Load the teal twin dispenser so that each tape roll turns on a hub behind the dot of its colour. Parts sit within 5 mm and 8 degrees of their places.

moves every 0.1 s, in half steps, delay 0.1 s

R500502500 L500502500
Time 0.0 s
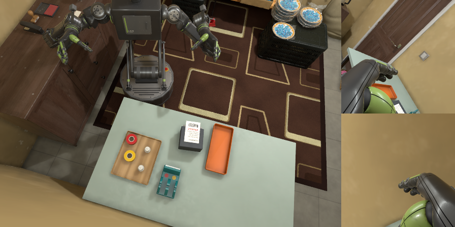C568 R402683393568517429437463432096t515488623i521606624m504606625r487607622l472604602e332738462 L544693407455508411411508546096t515512623i521394624m504394625r487393622l472396602e573763473

Rm500498500
Ri498500500m500481499r500489501l500498501
Ri496500500m500456485r500458494l502476507
Ri495500500m502444462r502436467l506446496
Rm502458456r503448447l507438468
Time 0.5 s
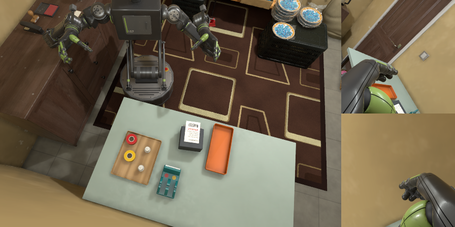C568 R402683393568517429437463432081t515488623i518606624m504562610r488564615l474578609e332738462 L544693407455508411411508546096t515512623i521394624m504394625r487393622l472396602e573763473

Ri498500500m502481468r502475456l504461454
Rl502488462
Rm500499493
Rm500500495r500501495l501500494
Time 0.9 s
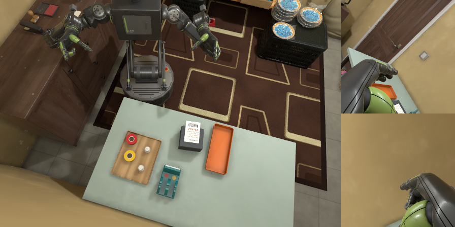C568 R402683393568517429437463432072t515488623i516605624m506543578r490539571l479539562e332738462 L544693407455508411411509546096t515512623i521394624m504394625r487393622l472396602e573763473

Rr500500498l500500498 Lm500502500
Rr500500498 Li498500500m500519499r500511501l500502501
Rr500500498 Li496500500m500544485r500542494l502524507
Rr500500498 Li495500500m501556462r502564467l506554496
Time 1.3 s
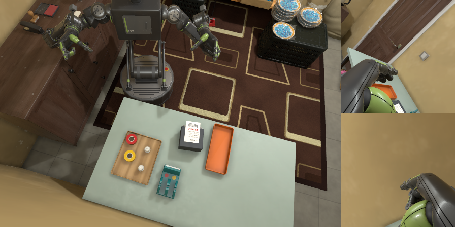C568 R402683393568517429437463432072t515488623i516605624m506544574r490539568l478539560e332738462 L544693407455508411411509546092t515512623i519394624m504415623r487408622l472402605e573763473

Rr500501499 Lm502542456r503552448l507562468
Rr500501499 Li498500500m502519468r502525456l504539454
Ll502512462
Lm501501493
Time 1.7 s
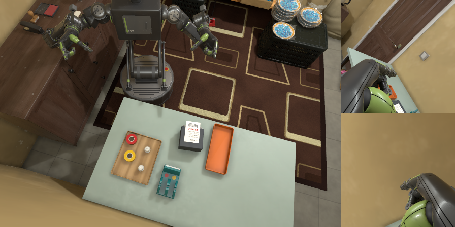C568 R402683393568517429437463432072t515488623i516605624m506544574r490540566l478539560e332738462 L544693407455508411411508546071t515512623i516395624m506456579r490460571l478461565e573763473

Lm500500495r500499495l501500494
R499498501 L501498501r500500498l500500498
R499484501e501478496 L501484501r500500498l500500499e504474496
R499468501e501462496 L500468500r500500498e504456496
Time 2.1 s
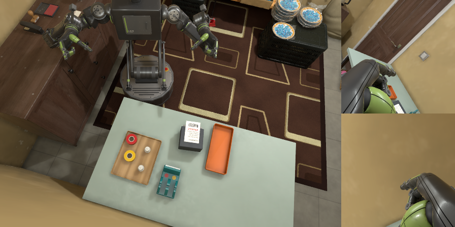C568 R402681393568517429437463431072t515488623i516605624m506544574r490540566l478539560e332737461 L544691407455508411411508546072t515512623i516395624m506456574r490460568l479461560e573761472

R500454500e503450492 L500454500r500500498e507442496
R500454500e504450490 L499454501e508440494
R500460500e503454494 L499460501r500500499e504448496
R499462501e501456496 L500462500e503452497
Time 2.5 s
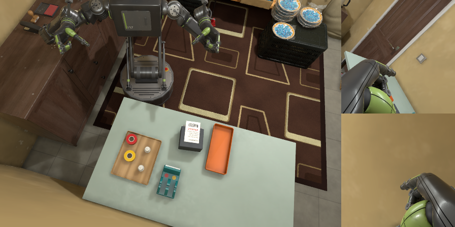C568 R402671393568517428437463432072t515488623i516605624m506544574r490540566l478539560e333727461 L544681407455508411411509546072t515512623i516395624m506456574r490460566l479461560e574751472

R499464501e501456499 L500464500e501454499
R500474503e499462504 L501474501e497466503
hold
hold
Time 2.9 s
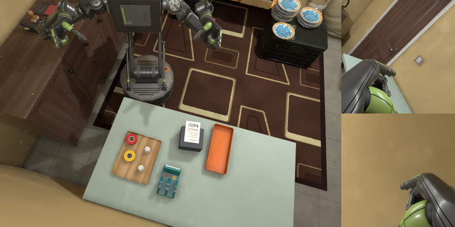C568 R402665393568517429437463432072t515488623i516605624m506544574r490540566l478539560e332720462 L544675407455508411411509546072t515512623i516395624m506456574r490460566l479461560e572745473

hold
hold
hold
hold
B505503500
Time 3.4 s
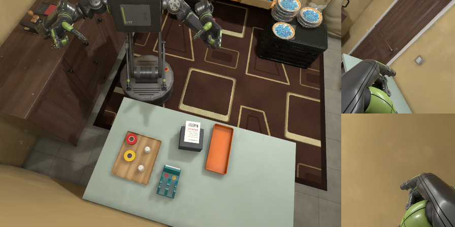C568 R402666393568517429437463432072t515488623i516605624m506544574r490540566l478539560e332721462 L544675407455508411411508546072t515512623i516395624m506456574r490460566l479461560e573745473

B514509501
R503502494 B523515501
B531520501
B539524502
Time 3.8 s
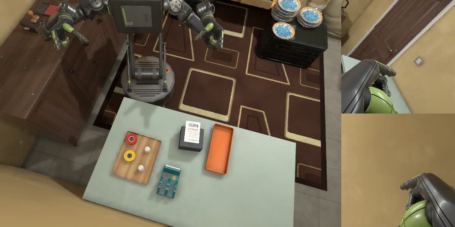C568 R406665387568517429437463432072t515488623i516605624m506544574r490540566l478539560e338721452 L548675401455507411411509545072t515512623i516395624m506456574r490460566l479461560e578745464

B546528502
B551532502
B554534502
B556535503
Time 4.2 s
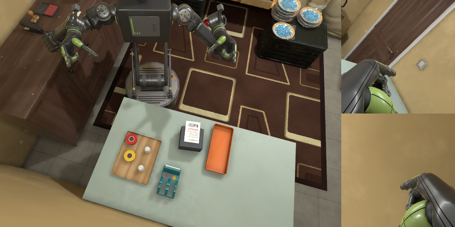C568 R421665366568517429438463431072t515488623i516605624m506544574r490540566l478539560e352721431 L562675381456508411411509545072t515512623i516395624m506456574r490460566l479461560e593745444

B557536503
B557536503
B554534502
B551532502
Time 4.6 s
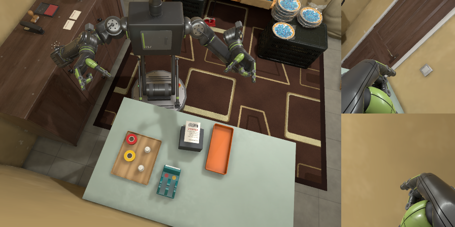C568 R438665341569517430438463430072t515488623i516605624m506544574r490540566l478539560e369721406 L580675358457508410411508544072t515512623i516395624m506456574r490460566l479461560e609745421

B546529502
B539525502
B532520501
B524515501
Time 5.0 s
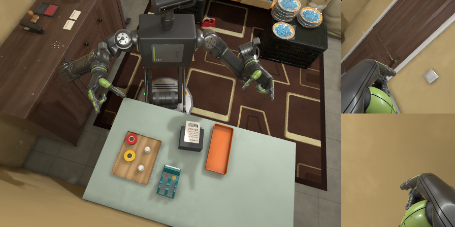C568 R452666322569517430439463430072t515488623i516605624m506544574r490540566l478539560e381720389 L594676340457508410410508544072t515512623i516395624m506456574r490460566l479461560e621745405

L494498506 B515509501
hold
hold
R494502506
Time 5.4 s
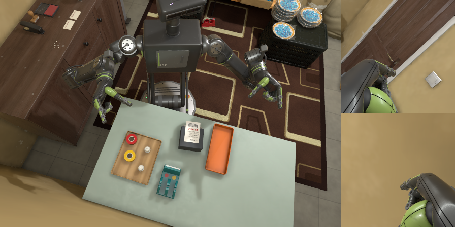C568 R456665317570517430439463430072t515488623i516605624m506544574r490540566l478539560e383720385 L597675335457508410410508543072t515512623i516395624m506456574r490460566l479461560e624745401

hold
hold
hold
hold
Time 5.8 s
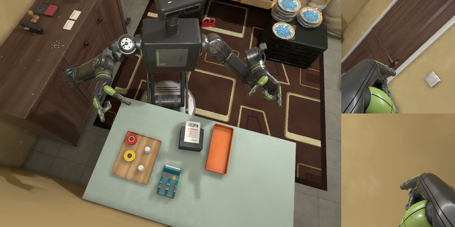C568 R455665318570517430439463430072t515488623i516605624m506544574r490540566l478539560e384721385 L597675335457508410410509543072t515512623i516395624m506456574r490460566l479461560e624745402

hold
hold
R501504501500498500500
R507506501503496497500
R516508501506490494500
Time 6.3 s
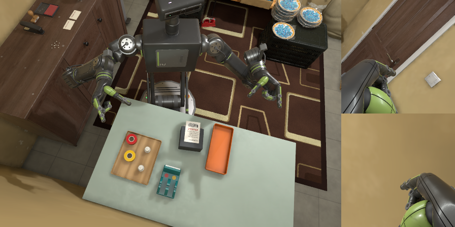C568 R456666318570517431439464429072t515488623i516605624m506544574r490540566l478539560e384721385 L597675335457508410410508543072t515512623i516395624m506456574r490460566l479461560e624745401

R525510503506484492500e504498493
R533514504509480489500e503498494
R538516507513476484500e507498490
R545516511516470482500e509500489
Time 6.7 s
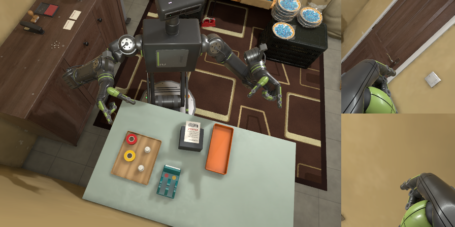C568 R462668319579516441446472420072t515488623i516605624m506544574r490540566l478539560e384721384 L597675335457508410410508543072t515512623i516395624m506456574r490460566l479461560e624745402

R552516516517466477500e509502489
R554514520520462472500e509502492
R557510526524458468500e509506489
R557504531528456463500e511504486
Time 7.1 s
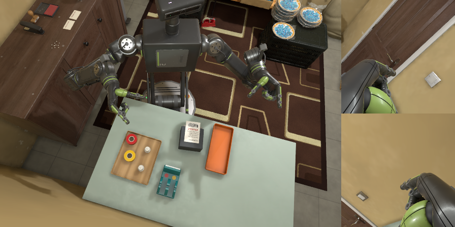C568 R474670323594506466466493406072t515488623i516605624m506544574r490540566l478539560e386723382 L597675335457508410410508543072t515512623i516395624m506456574r490460566l479461560e624745402

R554498537531454460500e510506487
R548490540534452455500e513508487
R541482538540452449500e511510486
R532474535544452445500e511508486
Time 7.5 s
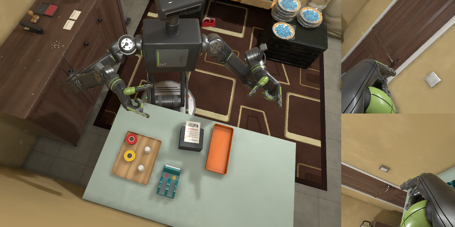C568 R486667333598479498503523403072t515488623i516605624m506544574r490540566l478539560e388726380 L597675335457508410410509543072t515512623i516395624m506456574r490460566l479461560e624745401

R521466533550450442500e514510486
R507458524554450438500e513512487
R494454511557454435500e514512486
R482454496562456432500e518514484
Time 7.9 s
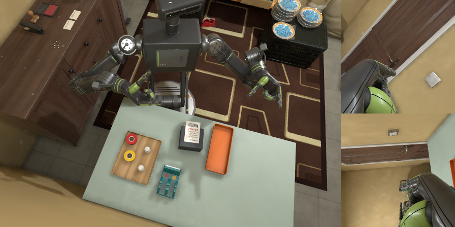C568 R488657339576436513551545427072t515488623i516605624m506544574r490540566l478539560e391729378 L597675335457508410410508543072t515512623i516395624m506456574r490460566l479461560e624745401

R472458477567456431500e517514486
R462466459571458429500e516512487
R456480442574460429500e516512487
R452496424577464429500
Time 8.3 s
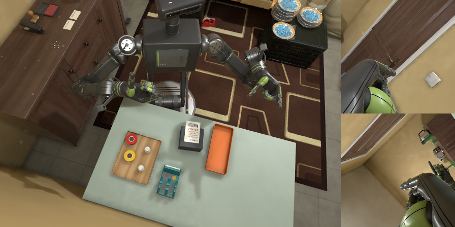C568 R480647331532406488590534472072t515488623i516605624m506544574r490540566l478539560e394733376 L597675335457508410410508543072t515512623i516395624m506456574r490460566l479461560e624745401

R454516411581466431500
R456538402582468432500
R462560397585474435500e513508490
R466580395586480439500e513504490
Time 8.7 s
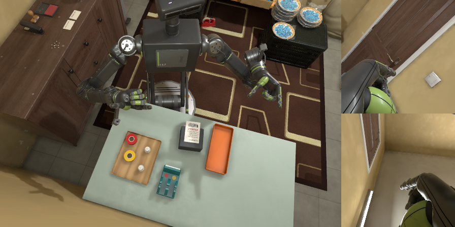C568 R469652309496423436599491505072t515488623i516605624m506544574r490540566l478539560e398737374 L597675335457508410410508543072t515512623i516395624m506456574r490460566l479461560e624745401

R472600398586486442500
R476616405588492446500
R479628417588496452500
R482634433585500458500e504490490
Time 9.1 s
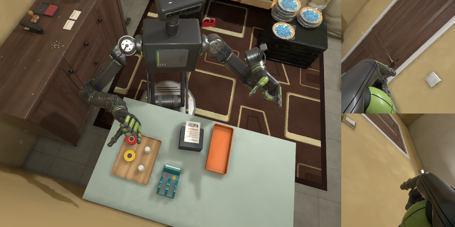C568 R463676285483483403586450493072t515488623i516605624m506544574r490540566l478539560e400737372 L597675335457508410410508543072t515512623i516395624m506456574r490460566l479461560e624745402

R485638453584504462500
R493638473581506468500
R497632492578506473500
R500624508574506478500
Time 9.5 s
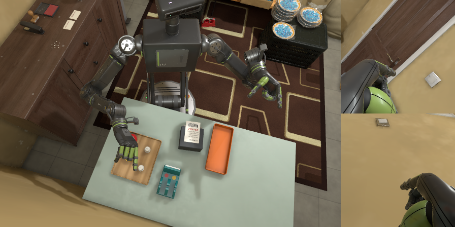C568 R461709276484547413571444457072t515488623i516605624m506544574r490540566l478539560e401737371 L597675335457508410410508543072t515512623i516395624m506456574r490460566l479461560e624745402

R500612523568506480500
R499600530564506485500e500488492
R491586534558506490500
R483570537552506496500
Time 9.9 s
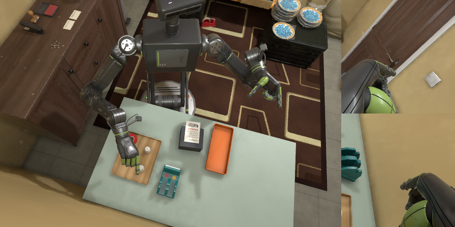C568 R461733282489584447562465430072t515488623i516605624m506544574r490540566l478539560e401736370 L597675335457508410410508543072t515512623i516395624m506456574r490460566l479461560e624745401

R477558537547504499500
R476546535540502500500
R477534531533500501500
R480524525525500503500
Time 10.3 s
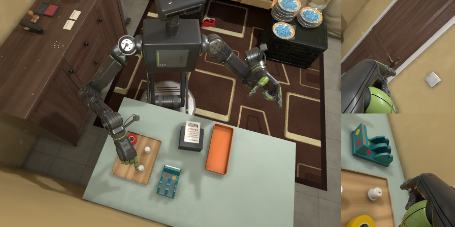C568 R457745291489597478561489421072t515488623i516605624m506544574r490540566l478539560e400735370 L597675335457508410410508543072t515512623i516395624m506456574r490460566l479461560e624745401

R484518521518500501500
R490512516513500501500
R494508508507498501500
hold
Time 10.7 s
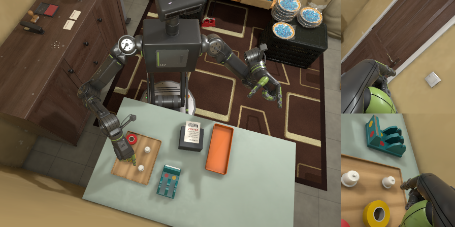C568 R454749295488599490561500421072t515488623i516605624m506544574r490540566l478539560e400734370 L597675335457508410410508543072t515512623i516395624m506456574r490460566l479461560e624745401

R500502503
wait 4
R497502503
hold
hold
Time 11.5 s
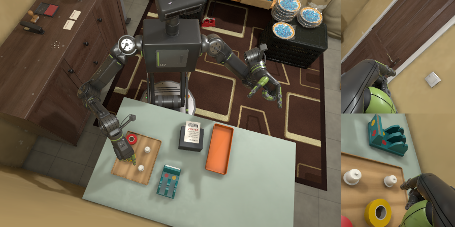C568 R453749295487599490561500421072t515488623i516605624m506544574r490540566l478539560e400734370 L597675335457508410410508543072t515512623i516395624m506456574r490460566l479461560e624745401

R500502503t500501500i500499500
R501508501t500505501i500496501 L490498504501504499500
R501516501t500504501 L477494506501508496500
R503528503t500509501i500491501 L458488508503516494500
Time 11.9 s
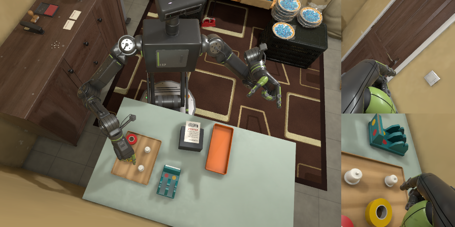C568 R454751295487599490561500421067t515491624i516602625m506544574r490540566l478539560e400735371 L595674336455509411412509546072t515512623i516395624m506456574r490460566l479461560e624744401

R503536503 L438482511504524493500
R501540501t500506500i499493500 L422474515506530492500
R501540501500502497500t500505500i500494500 L411472515506534489500
R500532503t500505500i500494500 L408470515506538489500
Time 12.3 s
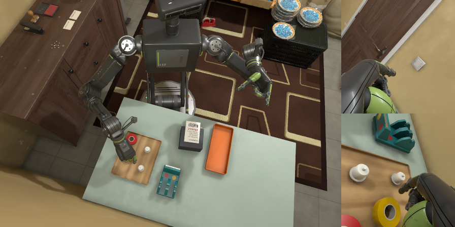C568 R454758295488599491561500421054t515499624i515593625m506544574r490540566l478539560e400738373 L578670338438516423424512563072t515512623i516395624m506456574r490460566l479461560e627733395

R500522503500500500500t500506500i500494500 L407470517506538489500
R500514503t500505500i500494500 L407470517507538490500
Rt500505500i500494500 L405472515506536489500
R499504501t500505500i500494500 L404474511506534486500
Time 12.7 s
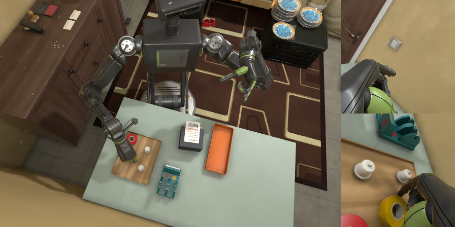C568 R455762296488599491561500421044t515506624i515585625m506544574r490540566l478539560e400739374 L558664342422525443444514582072t515512623i516395624m506456574r490460566l479461560e624720384

Rt500505500i500494500 L404480508504532484500
Rt500504500i500495500 L404494503503526480500
Rt500504500i500495500 L402508496500518475500
Rt500499500i499500500 L401522486497510472500
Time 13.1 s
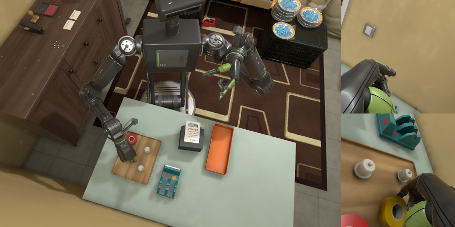C568 R454762296488599491561500421037t515510624i515580625m506544574r490540566l478539560e400739374 L537662342418539459463519591072t515512623i516395624m506456574r490460566l479461560e614708371

Rt500507500i500493500m500500499l501500499 L402532481494506469500
Rt500515499i501486498m500500497r500500497l501500497 L412536483494504469500
Rt501521497i502480496 L424532486494502472500
Rm500500497r500500497 L448522490494500480500
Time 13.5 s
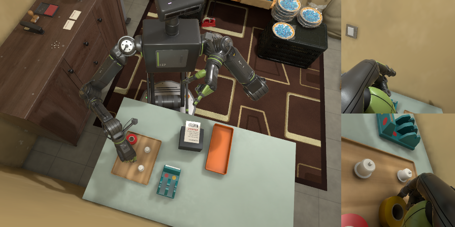C568 R454762296488599491561500421035t515511624i515578625m506544572r490540564l479539557e400739374 L518670338427555460472530591072t515512623i516395624m506456574r490460566l479461560e601701361

Rt501522497i502479496m500500497r500500497l501500497 L469514494497500489500
Rm500500497 L487506499
Rm500500497r500500497 L497504503
Rm500500497r500500497l500500498 L503502503500500500500
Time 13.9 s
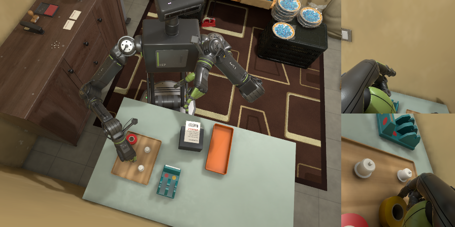C568 R454762296488599491561500421034t515511624i515577625m506544568r490540561l479539555e399739374 L513671337430559459474532591072t515512623i516395624m506456574r490460566l479461560e598699359

R501500501 L503502503
Rm501500497r500501497l500501498
hold
Rm500500497l500501499
R501498501 L503502506
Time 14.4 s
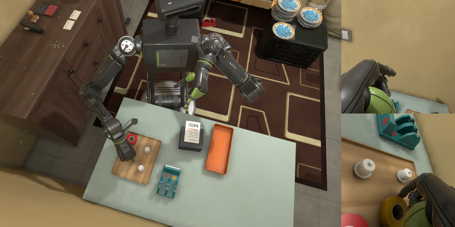C568 R454762296488599491561500421034t515511624i515577625m507544565r490541557l479540552e399739374 L513671337430559459474532591072t515512623i516395624m506456574r490460566l479461560e598699359

Rm500501498r500501499l500501499
R503500503
L501502501
R501502501r499501499l500501499
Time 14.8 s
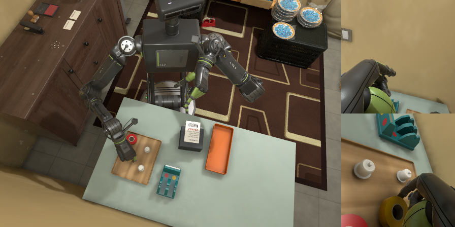C568 R454762296488599491561500421035t515511624i515577625m507545562r490542557l478541551e400739374 L513671337430559459474532591072t515512623i516395624m506456574r490460566l479461560e598699360

R501496501 L497504500499500499500t500489501i500511501
R503490503 L489506500499500496500
R510478504500496500500 L473512496499502490500t500487501i500510501
R521466507500490500500 L455518491497502483500t500495500i500506500
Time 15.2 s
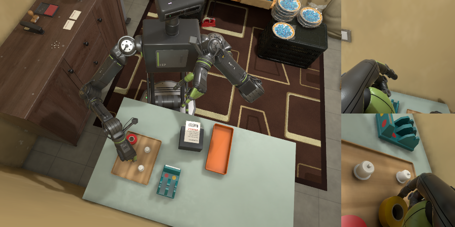C568 R455759296488599491562500421035t515511624i515577625m507545562r490542556l478542551e400738373 L511673337432561459476533591055t515501624i516406625m506456574r490460566l479461560e595699358

R534460511500482500500 L441526489496502479500
R547460516500472500500 L429530486494500475500t500492501i500510501m500500499r500499499l500500499
R552468518499470501500 L426530486494500475500t500498500i500501500m500500501r500499500l501500500
R554482520500472500500 L434526487494502477500m500500501
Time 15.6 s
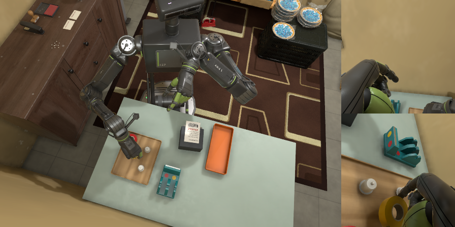C568 R464751299490599488575500434035t515511624i515577625m507545562r490542556l478542550e403736368 L496679333444571458483540590044t515495625i516414626m506456574r490460565l479461559e583694354

R544494516500476500500 L449522491496502482500i499496499e458472494
R533500510500482500500 L467516496496502487500e475472500
R518502507 L484508499499500493500m500500499e490478501
hold
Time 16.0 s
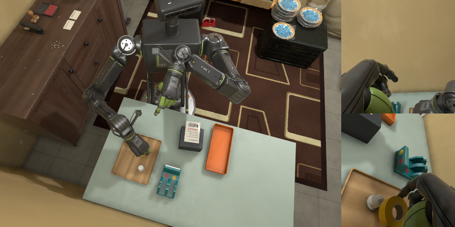C568 R471750301491599487583500444035t515511624i515577625m507545562r490542556l478542550e406736366 L488682331451576457488543589048t515497624i515410625m506456575r490459566l479461560e576689353

R503502503500500500500 L503502503500500500500
hold
hold
R507502504
R513504507
